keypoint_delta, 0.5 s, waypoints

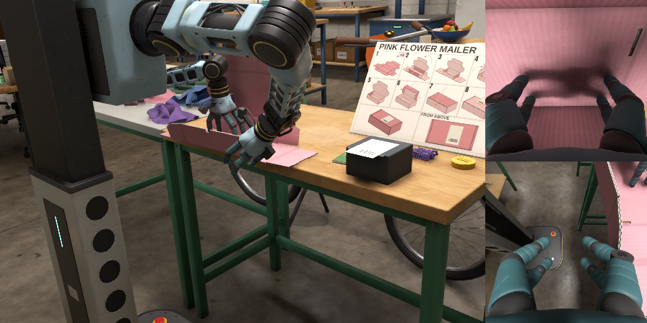R -40 430 1159, -50 71 50, 71 0 71, 45, tips 18 -30 131, 19 31 131, -19 31 131, -19 -30 131. L -83 446 1463, 8 99 8, -71 0 71, 108, tips 19 62 130, 19 -62 130, -19 -58 131, -19 58 131. Base. Camera 1282, -3 35 94, 100 7 0

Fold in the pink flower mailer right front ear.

R527494529502499503496499497t500500500i500500500m500501500r500500500 L499512500513501490491499511t499496501i500503501m500500500r500500500
